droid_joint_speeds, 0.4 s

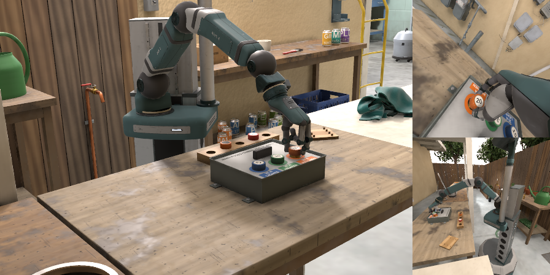R joints -48 39 75 29 -1, 516 526 80, 1 -1 -100, 66 75 0, 15, tips 9 26 125, 21 67 125, 7 45 69. Torso joints 491. Base. Camera 1771 571 511, -93 -21 -30, -21 98 -3

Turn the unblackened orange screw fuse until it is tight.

[0.00, 0.00, 0.00, 0.00, 0.00, 0.80, 0.000, -0.041, 0.008, -0.010, 0.040, 0.008, 0.000, 0.000, 0.000, 0.000, 0.000, 0.000, 0.000]
